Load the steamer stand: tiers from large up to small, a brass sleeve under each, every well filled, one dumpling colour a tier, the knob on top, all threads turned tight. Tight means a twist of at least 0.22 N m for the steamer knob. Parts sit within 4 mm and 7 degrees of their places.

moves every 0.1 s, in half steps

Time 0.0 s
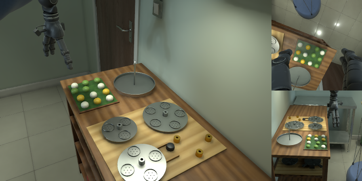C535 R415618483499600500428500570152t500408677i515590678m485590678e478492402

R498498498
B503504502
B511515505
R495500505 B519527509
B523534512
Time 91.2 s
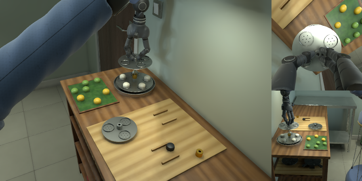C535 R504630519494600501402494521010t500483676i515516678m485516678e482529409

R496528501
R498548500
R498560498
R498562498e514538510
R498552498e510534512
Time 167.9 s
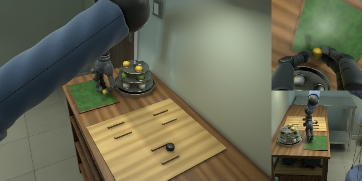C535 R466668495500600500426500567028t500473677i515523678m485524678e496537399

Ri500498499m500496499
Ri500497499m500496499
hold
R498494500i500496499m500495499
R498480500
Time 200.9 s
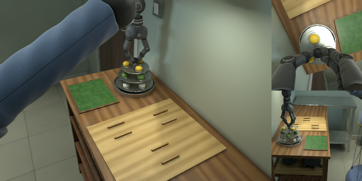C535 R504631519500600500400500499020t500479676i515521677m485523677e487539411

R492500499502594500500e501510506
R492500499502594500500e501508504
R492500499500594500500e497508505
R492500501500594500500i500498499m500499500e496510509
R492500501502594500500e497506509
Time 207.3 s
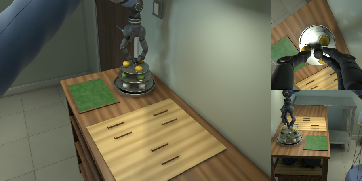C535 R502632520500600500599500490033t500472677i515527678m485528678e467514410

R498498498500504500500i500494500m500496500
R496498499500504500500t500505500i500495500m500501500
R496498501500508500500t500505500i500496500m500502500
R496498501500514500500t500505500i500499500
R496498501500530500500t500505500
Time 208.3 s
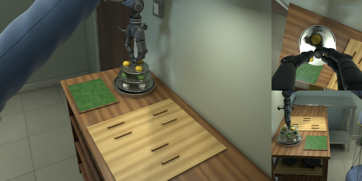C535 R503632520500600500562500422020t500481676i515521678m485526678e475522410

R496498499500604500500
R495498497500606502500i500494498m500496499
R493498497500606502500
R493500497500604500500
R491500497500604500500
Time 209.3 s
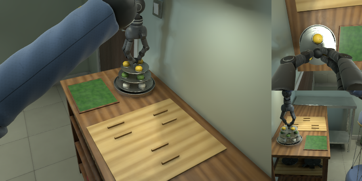C535 R504632519501600500404501471020t500479676i515519677m485524678e487539410

R490500502500596502500e497512509
R490500502500594500500e496510509
R492500501502594500500e501510506
R492500501502594500500i500497499m500500499e501510506
R492500501502594502500e499508508
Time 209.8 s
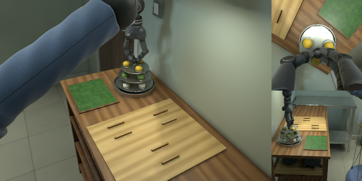C535 R503632518501600500418501557020t500479677i515518677m485523677e488539410

R492500503502596502500e497508509
R492500503502596500500e497508509
R492500503502594500500e498508511
R492500503502594500500e497508509
R492500503502594500500i500498499m500499500e497508509
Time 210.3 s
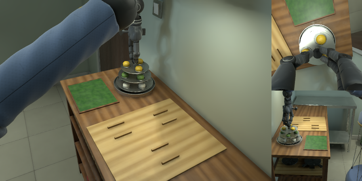C535 R503632518500600500494500600020t500479677i515518677m485524677e488539410

R492500503502594500500e497508509
R494500503502594500500t500508497i500497499e497508509
R494500503502596500500t500508497e497510509
R494500503502574500500e497508509
R496500503502536500500
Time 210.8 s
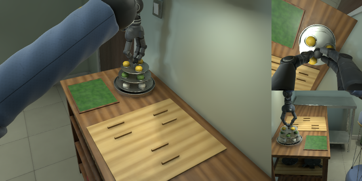C535 R502632519501600500570500572020t500480676i515520677m485525677e487539410

hold
hold
R498498498500500500500
hold
hold
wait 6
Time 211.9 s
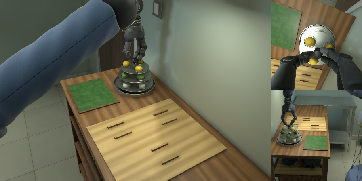C535 R502632519500600500573500568020t500480676i515520678m485525677e488539410

R496498501500498500500t500503499i500498500m500499500
R496498501500494500500t500499500i500501500m500501500e488496510
R496498501500486500500t500498500i500502500m500502500e485488509
R496498501500474500500t500497500i500503500m500503500
R500498500500444500500t500496500i500504500m500504500
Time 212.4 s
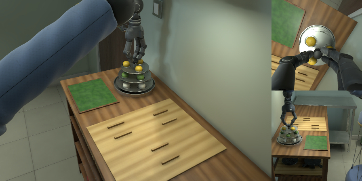C535 R502632519500600500560500580025t500478676i515522678m485527677e486536410

R502498498500416500500i500504500m500504500
R500494498500402500500m500501500
R500494498500400498500t500499500m500497500e477476508
R498494498500400498500m500496500
R498494500500400500500
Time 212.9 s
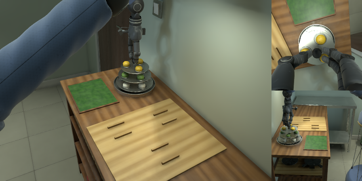C535 R503631519500600500472500596029t500474676i515525678m485527677e482530409

R500494500498402500500t500498500i500501500
R500496500500402498500t500497500e472476511
R498494502500400498500i500501500m500501500
R498494502500400500500i500501500
R498496502500400500500i500501500m500501501e469476510
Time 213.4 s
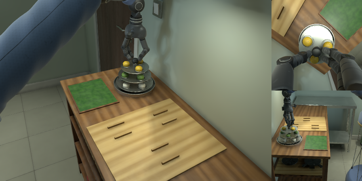C535 R503631519500600500406500533033t500472676i515527678m485527677e475522410

R500498500500400498500m500501501
R496496503500402498500
R496496503500402500500
R496496503500402500500e483494507
R496498501500404500500e495504507
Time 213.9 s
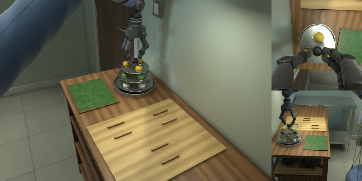C535 R503631520500600500418500443034t500471676i515527678m485528678e467515411

R496498501500406500500e501510506
R496496501500406500500e501510508
R496496501500406498500e501510508
R494496501500406498500e501510508
R494498499500406500500e501510508
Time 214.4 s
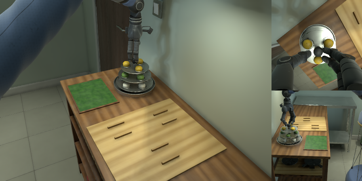C535 R503631520500600500493500400034t500471676i515527678m485528678e467514411

R496498499500406500500e499508508
R496498499500406500500e499508508
R494498499500406498500e501510508
R494500499500406498500e501510508
R496500499498404500500e501512508
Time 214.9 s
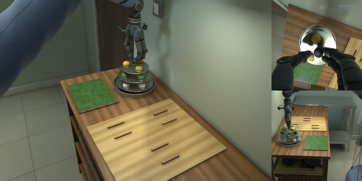C535 R502631520500600500574500433034t500471676i515527678m485528678e467514410

R495500497498404500500e501510508
R495500497500406500500e503508506
R497498496500422500500e503508506
R498496498500458500500
hold
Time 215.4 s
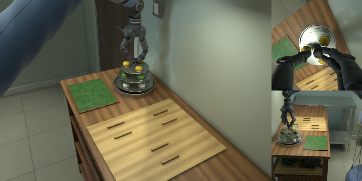C535 R502632519500600500600500491034t500471676i515527678m485528678e467514410

R496498501500498498500
hold
hold
R498498498500502500500t500504500i500495500m500495500e511518506
R498498498500504500500e513520506
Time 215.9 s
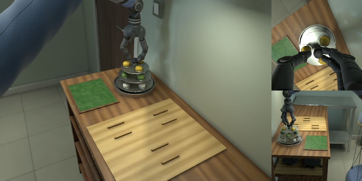C535 R502632519500600500600500490030t500473676i515525678m485526678e467514410

R498498498500504500500t500504500m500499500
R494498501500504500500t500504500i500495500
R494498501500506500500t500504500i500495500
R496498501500514500500t500504500i500500501
R496498499500530500500t500504501i500501500
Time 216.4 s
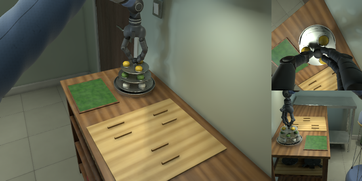C535 R502632520500600500598500480023t500479676i515522679m485527679e469515410

R496498501500548500500t500504500
R498500500500572500500t500502500
R500500500500594500500t500506497i500491497m500493498
R500498500500604500500t500514494i500485495m500486496
R500500498500604500500t500520491i500480493m500482494
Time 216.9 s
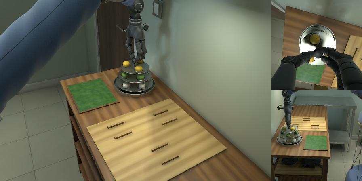C535 R503632520500600500555500416019t500481676i515521678m485524678e475522410

R498498498502604500500i500482494
R496498499502604500500t500520491
R495498497500604502500
R493498497500604502500
R493500497500604500500m500487496
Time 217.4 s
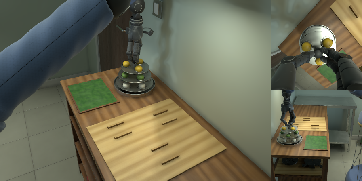C535 R504632520500600501460501408018t500481676i515520678m485522677e483531410

R493500497500604500500
R491500497500602502500
R491500497500600502500
R491500497500598500500e506528511
R492500499500596500500e500518510
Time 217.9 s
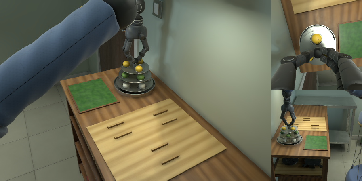C535 R504632519501600500402501480018t500480676i515519678m485522677e487539410

R490500500500594500500e497512507
R490500500502594500500e499510506
R492500499502594500500e499510508
R492500499502594502500e499508508
R490500502500594502500e497510507
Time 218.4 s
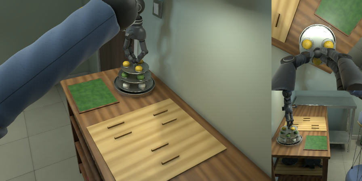C535 R504632518500600500423500564018t500480676i515519678m485522677e488539410

R490500502500594500500e495508507
R490500502502594500500e499506506
R490500502502594500500e499508506
R490500502502594500500e498510511
R491500504500594500500t500522490i500485495m500488496e494512511
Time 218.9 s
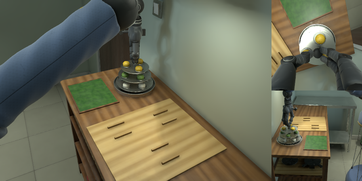C535 R503632518501600500503500600018t500480676i515519678m485522677e488539409

R492500503502594502500e496506511
R492500503502594500500e496506509
R492500503502594500500e496508511
R492500503500574500500e496510509
R494500503500536500500e496508509
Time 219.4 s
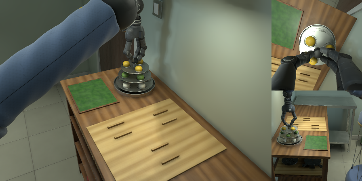C535 R502632519500600500572500569018t500481676i515519678m485523678e488539410

hold
hold
R498498498500500500500
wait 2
R496498501
R498496498
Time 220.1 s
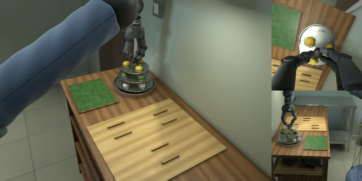C535 R502632519500600500573500568018t500481676i515520678m485523678e488539410

hold
R498498498
hold
Rt500520491m500488496
R496498501t500510496i500493497m500494498
R496498501500496500500t500499500i500500501m500501500e490500512
Rt500498500i500502500m500502500e488494510
R496498501500496500500t500497500i500503500m500503500
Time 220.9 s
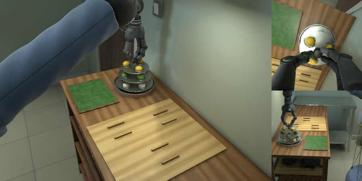C535 R502632519500600500572500570022t500479676i515521679m485525678e487537409

R496498501500474500500t500497500i500504500m500504500
R498498498500442500500t500493500i500507500m500506500
R500496498500422498500i500505500
R500494498500414498500m500501500e481482509
R498494498498414500500m500498500
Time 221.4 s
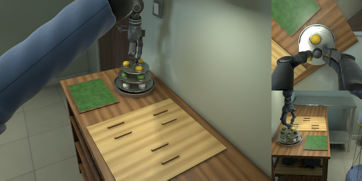C535 R502632519500600500517500599035t500472676i515528678m485530678e485533409

R498494500500414500500t500499500
R498498502500414500500e479482508
R500498500500416498500
R498498500500416498500
R498498500500414500500
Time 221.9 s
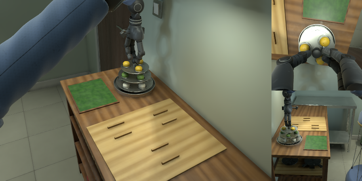C535 R503632519500600500440500580034t500471676i515528678m485528678e480527409

R498498502500436500500e479488510
R498498500500472500500
hold
hold
Ri500498499
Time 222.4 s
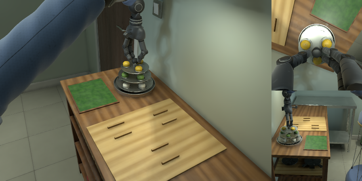C535 R503632519500600500425500566034t500471676i515528678m485528678e477524409

R496498499500502500500t500504500i500494499m500495500
R496498499500504500500i500495500
Rt500504500i500496500
R496498501500504498500t500499500i500496500m500495500
R496498501500508498500i500495500m500495500
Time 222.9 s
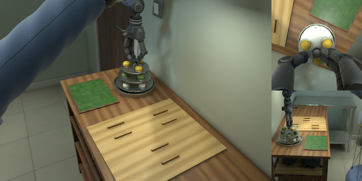C535 R503632519500600500427500568026t500473677i515521678m485522678e478524409

R496498501500514500500
R496498499500530500500i500496500m500495500
R496498499500546500500i500495500m500495500
R498498498502564500500i500499500m500499500
R498498498500578500500t500508498i500495498m500495498
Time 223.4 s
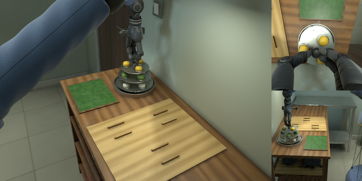C535 R503632519500600500462500593023t500472676i515516678m485519679e481528409

R497498496500584500500t500516495i500491496m500489495e514532510
R496500499500586500500t500521492i500485494m500484493
R496498499500584500500m500483493e507526507
R496500499500582500500t500518493i500485494m500482493e497512509
R496500499500580500500e497510507
